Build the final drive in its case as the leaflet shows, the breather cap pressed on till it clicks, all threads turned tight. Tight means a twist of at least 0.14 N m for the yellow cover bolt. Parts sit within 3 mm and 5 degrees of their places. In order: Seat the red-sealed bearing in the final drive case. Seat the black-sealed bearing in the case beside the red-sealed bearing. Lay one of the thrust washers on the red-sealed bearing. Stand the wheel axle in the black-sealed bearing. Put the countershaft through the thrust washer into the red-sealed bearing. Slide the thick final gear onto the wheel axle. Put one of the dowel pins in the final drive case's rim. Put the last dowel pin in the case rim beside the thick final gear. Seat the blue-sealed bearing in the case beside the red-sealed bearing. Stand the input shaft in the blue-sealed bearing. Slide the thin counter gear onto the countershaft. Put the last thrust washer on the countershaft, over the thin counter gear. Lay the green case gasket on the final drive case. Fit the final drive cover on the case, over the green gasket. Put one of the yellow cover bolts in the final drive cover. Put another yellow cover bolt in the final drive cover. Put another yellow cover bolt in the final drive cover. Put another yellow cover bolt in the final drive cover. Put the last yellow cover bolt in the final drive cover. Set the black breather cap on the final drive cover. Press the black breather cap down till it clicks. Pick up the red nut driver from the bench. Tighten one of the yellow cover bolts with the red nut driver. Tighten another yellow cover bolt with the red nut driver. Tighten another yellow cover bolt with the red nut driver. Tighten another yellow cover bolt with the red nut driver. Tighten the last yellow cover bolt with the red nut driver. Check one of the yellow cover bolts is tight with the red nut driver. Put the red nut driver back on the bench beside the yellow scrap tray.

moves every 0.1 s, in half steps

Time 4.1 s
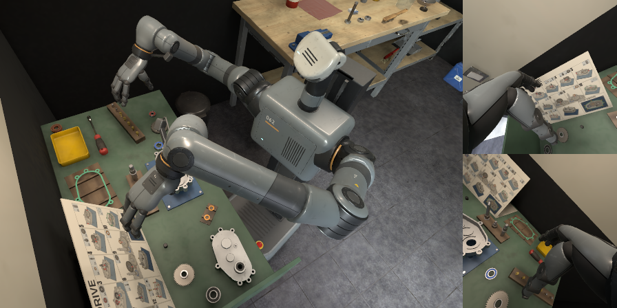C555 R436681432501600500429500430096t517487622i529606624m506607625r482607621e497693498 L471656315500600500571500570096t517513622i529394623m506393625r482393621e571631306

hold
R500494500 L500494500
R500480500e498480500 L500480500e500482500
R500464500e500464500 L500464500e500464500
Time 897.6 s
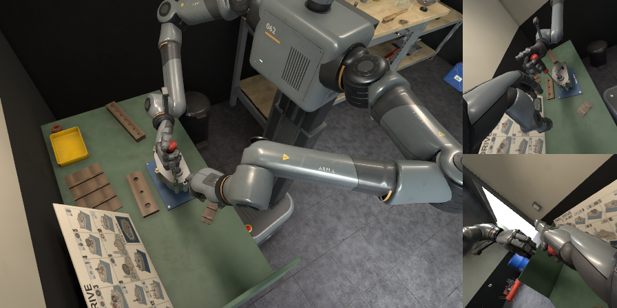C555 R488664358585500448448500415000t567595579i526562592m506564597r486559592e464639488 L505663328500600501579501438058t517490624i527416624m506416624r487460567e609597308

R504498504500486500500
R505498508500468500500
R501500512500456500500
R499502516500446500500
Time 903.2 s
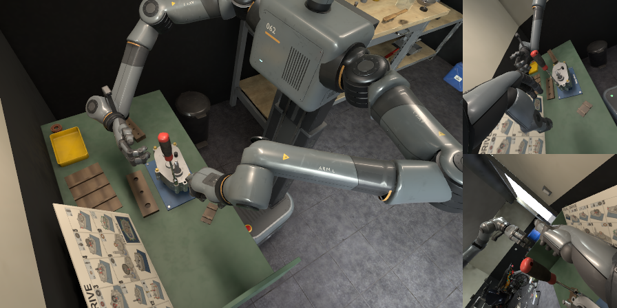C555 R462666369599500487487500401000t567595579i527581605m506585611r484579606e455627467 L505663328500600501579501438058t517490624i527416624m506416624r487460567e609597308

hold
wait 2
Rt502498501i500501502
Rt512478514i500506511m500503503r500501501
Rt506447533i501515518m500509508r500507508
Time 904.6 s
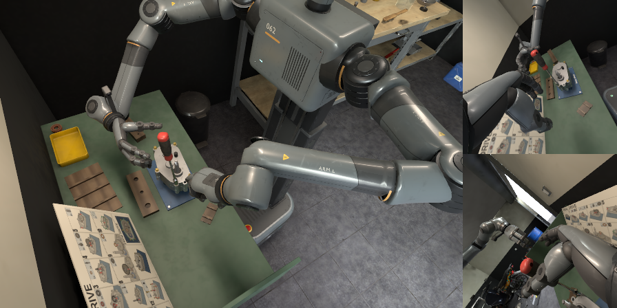C555 R461666369599500487487500401096t517488622i529606623m506607625r482606621e455627467 L505663328500600501579501438058t517490624i527416624m506416624r487460567e609597308

hold
hold
hold
hold
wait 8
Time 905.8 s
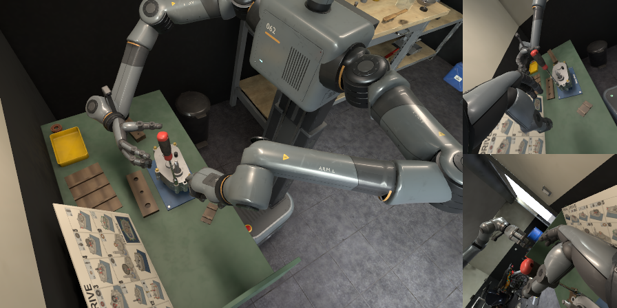C555 R461666369599500487487500401096t517487621i529606623m506607625r482607621e455627467 L505663328500600501579501438058t517490624i527416624m506416624r487460567e609597308

hold
hold
hold
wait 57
R508502503496502498500t500509502i499494501m500498499r500498500
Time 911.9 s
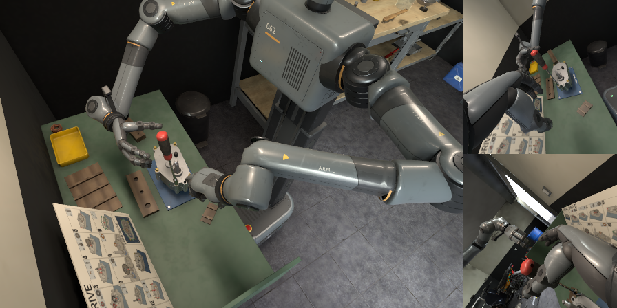C555 R461666369599500487487500401096t517487621i529606623m506607625r482607621e455627467 L505663328500600501579501438058t517490624i527416624m506416624r487460567e609597308

R514504503492504495500t500515502i499487501m500493499r501492500
R522506506489504491500t500519502i498484501m500489500r501488500
R525508508487506489500t500514500i499487500m500487500r501488500
R529510508487506487500t500513500i499487500m500487500r501488500
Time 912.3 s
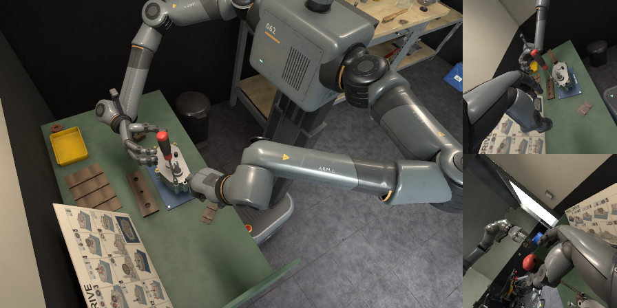C555 R466667370598493484484494402071t517505624i527590624m506596625r483595621e457631470 L505663328500600501579501438058t517490624i527416624m506416624r487460567e609597308

R527508508487506487500t500507500i499488500m500488500r501488500
R522506506489504491500t500507500i499494500m500488500r501488500
R516506503492504493500t500503500i500500501m500497500
Rt500507500i500499500m500502500r500495500
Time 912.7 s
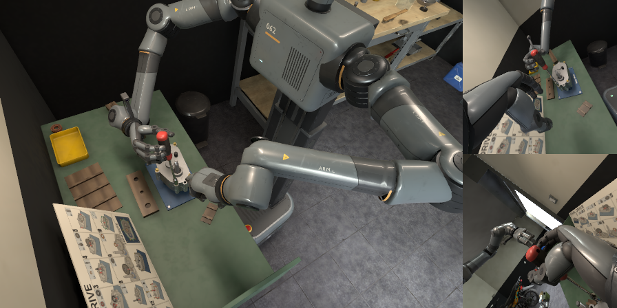C555 R470669371597484481479487403051t517514623i527580625m506582624r484581621e459636472 L505663328500600501579501438058t517490624i527416624m506416624r487460567e609597308

Rt500501500i500498500m500498500r500498500
Ri500499500m500498500r500498500
Rt500504500i500497500m500495500r500495500
Rt500504500i500495500m500497500
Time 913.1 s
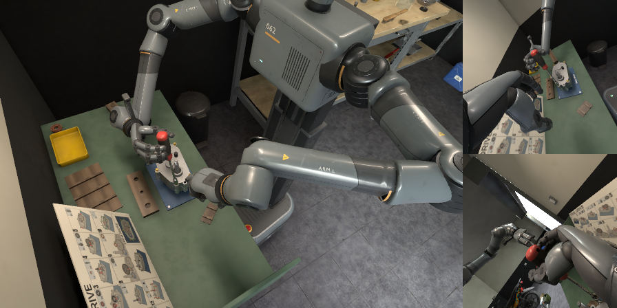C555 R471669371597484481479487403048t517516623i526579625m506582624r485578621e459636472 L505663328500600501579501438058t517490624i527416624m506416624r487460567e609597308

Rm500495500r500495500
Rt500503500i499495500m500495500r500495500
Rt500503500i500495500m500495500r500495500
Rt500503500i500495500m500495500r500495500
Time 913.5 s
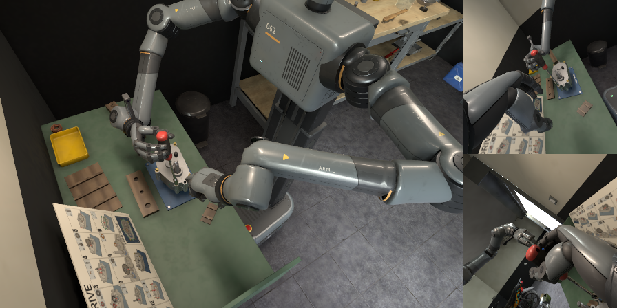C555 R471669371597484481479487403037t517521624i526572625m506576624r485572621e459636472 L505663328500600501579501438058t517490624i527416624m506416624r487460567e609597308

Rt500504500i499495500m500495500r500495500
Rt500504500i499495500m500495500r500495500
Rt500504500i499495500m500495500r500495500
Rt500504500i499494500m500495500r500495500
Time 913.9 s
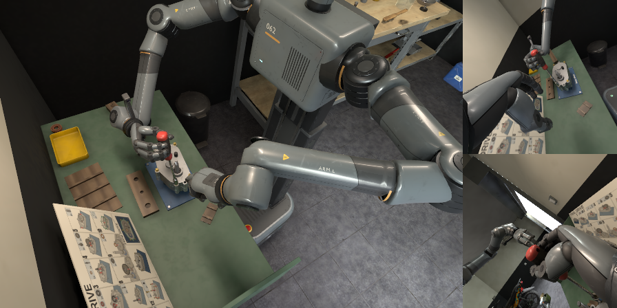C555 R471669371597484481479487403027t517524624i525566625m506570625r486567621e459636472 L505663328500600501579501438058t517490624i527416624m506416624r487460567e609597308

Rt500504500i499494500m500495500r501494500
Rt500505500i499494500m500495500r501494499
Rt500505500i499493500m500495500r501493499
Rt500506499i499493499m500495500r501493499
